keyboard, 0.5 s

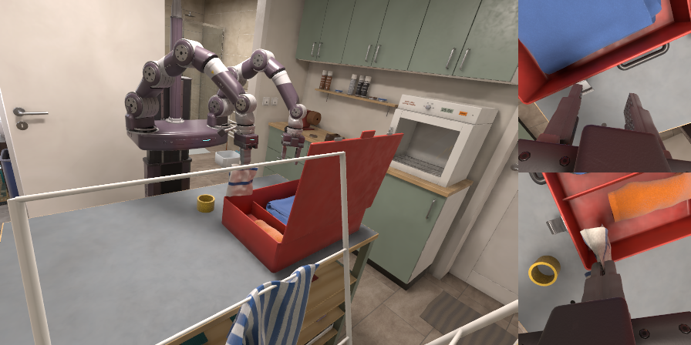R -3 355 914, 12 99 -6, 51 -11 -86, 3. L 193 391 1135, 0 100 -7, -100 -1 -6, 52. Base. Camera 1462, 5 38 92, 99 -13 0

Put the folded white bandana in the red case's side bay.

R> d20 f19 w3 k1 q5 j1 x3
